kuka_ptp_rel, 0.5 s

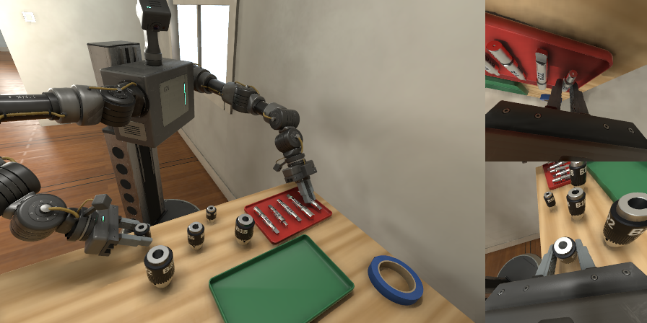R joints 64 119 -90 121 -17 31 -115, 326 -522 50, 63 53 -58, 64 -76 0, 35. L joints 87 -23 -83 24 -47 -11 89, 728 -200 27, 52 -44 -73, 64 77 0, 16. Torso joints 610. Camera 620 -833 520, -18 83 -53, 96 26 8

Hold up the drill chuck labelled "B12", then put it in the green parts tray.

R: PTP_REL {A1 -0.64, A2 -1.57, A3 23.80, A4 3.86, A5 -11.75, A6 1.80, A7 14.88}
R: GRIP(25.4)
L: PTP_REL {A1 -1.68, A2 14.37, A3 6.50, A4 28.44, A5 8.08, A6 -4.46, A7 3.11}
L: GRIP(0.5)
SET_torso({t1 1.0})
